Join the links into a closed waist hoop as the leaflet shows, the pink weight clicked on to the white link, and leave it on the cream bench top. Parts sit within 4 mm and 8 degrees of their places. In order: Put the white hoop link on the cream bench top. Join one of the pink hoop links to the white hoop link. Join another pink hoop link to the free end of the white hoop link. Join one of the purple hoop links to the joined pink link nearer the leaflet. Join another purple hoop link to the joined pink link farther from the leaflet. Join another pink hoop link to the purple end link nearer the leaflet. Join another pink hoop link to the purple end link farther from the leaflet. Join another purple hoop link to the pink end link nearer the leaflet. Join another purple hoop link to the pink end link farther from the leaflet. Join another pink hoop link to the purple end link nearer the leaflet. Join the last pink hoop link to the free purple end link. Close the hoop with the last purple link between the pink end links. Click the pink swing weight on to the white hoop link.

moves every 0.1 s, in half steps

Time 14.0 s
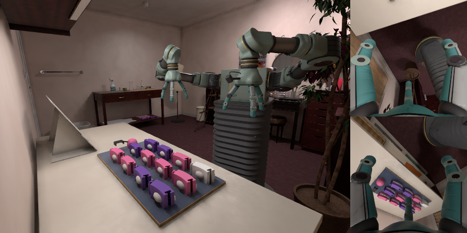C513 R500528495500600500580500440142t500418647i571541647m429541647e483492559 L569531410500600500420500560142t500582647i571459647m429459647e639479417

R502498502t500501500i499500500m501500500 L502498502
R513498488500492500500t500509500i492496500m508496500
R528498468500476500500t500512500i490494500m510494500
R552496435500450500500t500511500i491494500m509494500
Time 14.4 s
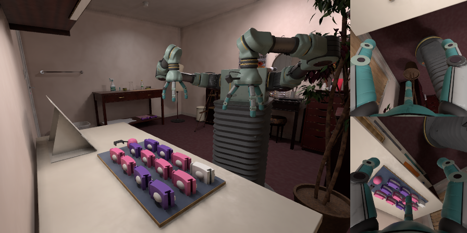C513 R501528493500600500583500444132t500426647i564537647m436537647e483492557 L569531411500600500420500560142t500582647i571459647m429459647e639479417

R575496406500420500500t500508499i491495499m509495499 L504498500
R590500384500398500500t500506500i491495500m509495500
R600510377500384502500t500505500i491495500m509495500
R594538384498390500500t500506500i490494500m510494500
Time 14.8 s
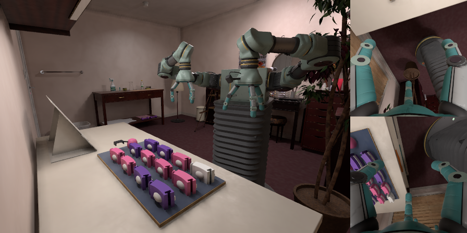C513 R517529472500600501600500506107t500436647i552530647m448530647e488488536 L569531410500600500420500560142t500582647i571459647m429459647e639479417

R582574399498408500500t500507500i490494500m510494500
R559610426498434500500t500508500i490494500m510494500
R539632453498460500500t500508500i490494500m510494500
R521624475498480500500t500508500i490494500m510494500
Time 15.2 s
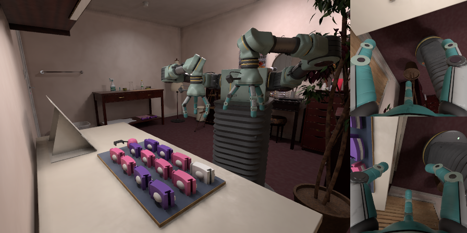C513 R528548459500600501590500543083t500445647i541523647m459523647e494496520 L569531410500600500420500560142t500582647i571459647m429459647e639479417

R511600491t500508500i496498500m504498500
R504560498t500508500i496498500m504498500
R502528502t500511500
Rt500504500i492496499m508496499
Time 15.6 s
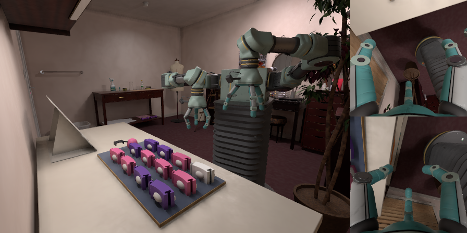C513 R528559458500600500589500545068t500456647i536521647m464521647e494505519 L569531410500600500420500560142t500582647i571459647m429459647e639479417

Rt500514497i479488493m521488493
Rt500503499i497498499m503498499
Rt500502500i505503501m495503501
hold
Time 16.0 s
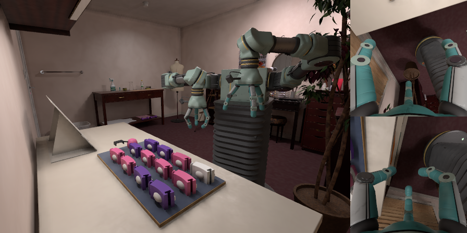C513 R528559458500600500589500545052t500462646i528516645m472516645e494505519 L569531410500600500420500560142t500582647i571459647m429459647e639479417

hold
R502494504
hold
hold
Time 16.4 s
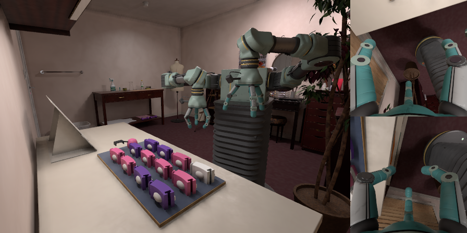C513 R529559458500600500589500545063t500460646i534520647m466520647e494505519 L569531410500600500420500560142t500582647i571459647m429459647e639479417

hold
R500498502
B502500502
B509500506
B518500511
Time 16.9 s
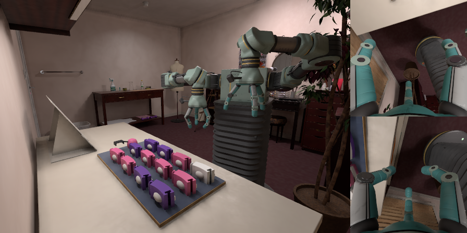C513 R528558456499600500589501546063t500460646i534520647m466520647e493505517 L569530409500600500419500559142t500582647i571459647m429459647e639479416

B527500517
B535500522
B542500527
B547500530
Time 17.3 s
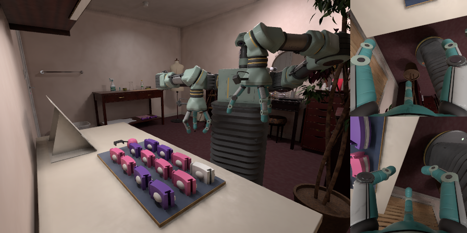C513 R525559440500600500586500550063t500460646i534520647m466520647e487505499 L569531395500600500416500554142t500582647i571459647m429459647e638480406

B550500533
B553500534
B553501534
B552501533
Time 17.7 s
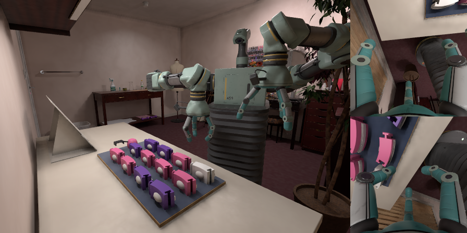C513 R523559411500600500580500559063t500460646i534520647m466520647e479505469 L571531371500600500411500545142t500582647i571459647m429459647e639479391

B549501531
B544500528
B538500524
B531500520
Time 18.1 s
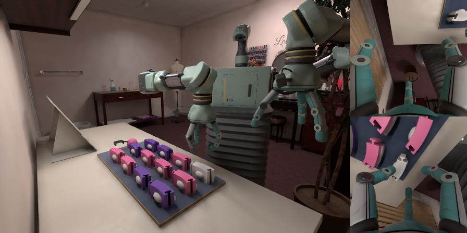C513 R523559390500600500576500565063t500460646i534520647m466520647e475505443 L574531353500600500407500538142t500582647i571459647m429459647e641479378

B522500515
B513500509
hold
hold
